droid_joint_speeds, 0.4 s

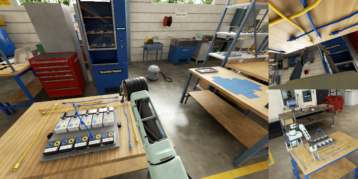R joints -8 61 -2 70 -86 13 -82, 857 27 58, 76 -15 -64, 20 98 0, 44. Torso joints 364. Base. Head -12 33. Camera 7 117 670, 82 -17 -55, -20 -98 0

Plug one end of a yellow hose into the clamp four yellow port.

[-0.03, 0.09, -0.07, -0.03, -0.26, -0.04, 0.31, 0.80, -0.002, 0.000, 0.000, 0.000, 0.00, 0.00]
